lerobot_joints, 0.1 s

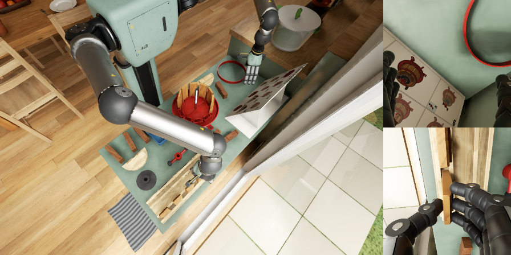R joints 101 17 -126 62 -67 27 -44, 648 -205 123, -6 0 -100, -100 0 6, 7, tips 0 -13 145, 23 13 147, 0 12 146, -23 11 147. L joints 120 73 -133 115 -74 1 81, 425 422 135, 0 1 -100, -67 74 0, 126, tips 0 76 145, 23 -74 147, 0 -74 147, -23 -74 147. Torso joints 715. Base. Camera 722 -365 912, -31 33 -89, 70 71 2
{"right_j1.pos": 100.7, "right_j2.pos": 17.1, "right_j3.pos": -126.1, "right_j4.pos": 61.8, "right_j5.pos": -67.5, "right_j6.pos": 26.5, "right_j7.pos": -44.2, "right_grip.pos": 5, "right_thumb_x.pos": 0.0, "right_thumb_y.pos": -12.5, "right_thumb_z.pos": 145.2, "right_index_x.pos": 23.0, "right_index_y.pos": 12.6, "right_index_z.pos": 146.6, "right_middle_x.pos": 0.0, "right_middle_y.pos": 12.0, "right_middle_z.pos": 146.4, "right_ring_x.pos": -23.0, "right_ring_y.pos": 10.6, "right_ring_z.pos": 147.0, "left_j1.pos": 119.9, "left_j2.pos": 73.0, "left_j3.pos": -132.5, "left_j4.pos": 115.0, "left_j5.pos": -74.0, "left_j6.pos": 1.3, "left_j7.pos": 81.0, "left_grip.pos": 100, "left_thumb_x.pos": 0.0, "left_thumb_y.pos": 75.7, "left_thumb_z.pos": 144.9, "left_index_x.pos": 23.0, "left_index_y.pos": -74.0, "left_index_z.pos": 146.6, "left_middle_x.pos": 0.0, "left_middle_y.pos": -74.0, "left_middle_z.pos": 146.6, "left_ring_x.pos": -23.0, "left_ring_y.pos": -74.0, "left_ring_z.pos": 146.6, "t1.pos": 715.5, "forward.pos": 0.0, "left.pos": 0.0, "turn_left.pos": 0.0}

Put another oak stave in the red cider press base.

{"right_j1.pos": 103.9, "right_j2.pos": 18.6, "right_j3.pos": -124.8, "right_j4.pos": 66.6, "right_j5.pos": -69.4, "right_j6.pos": 26.2, "right_j7.pos": -44.1, "right_grip.pos": 0, "right_thumb_x.pos": 0.0, "right_thumb_y.pos": -3.5, "right_thumb_z.pos": 141.2, "right_index_x.pos": 23.0, "right_index_y.pos": 8.3, "right_index_z.pos": 145.0, "right_middle_x.pos": 0.0, "right_middle_y.pos": 8.3, "right_middle_z.pos": 145.1, "right_ring_x.pos": -23.0, "right_ring_y.pos": 4.5, "right_ring_z.pos": 145.0, "left_j1.pos": 119.9, "left_j2.pos": 73.1, "left_j3.pos": -132.5, "left_j4.pos": 115.1, "left_j5.pos": -74.0, "left_j6.pos": 1.2, "left_j7.pos": 81.0, "left_grip.pos": 100, "left_thumb_x.pos": 0.0, "left_thumb_y.pos": 75.7, "left_thumb_z.pos": 144.9, "left_index_x.pos": 23.0, "left_index_y.pos": -74.0, "left_index_z.pos": 146.6, "left_middle_x.pos": 0.0, "left_middle_y.pos": -74.0, "left_middle_z.pos": 146.6, "left_ring_x.pos": -23.0, "left_ring_y.pos": -74.0, "left_ring_z.pos": 146.6, "t1.pos": 715.6, "forward.pos": 0.1, "left.pos": 0.0, "turn_left.pos": 0.0}
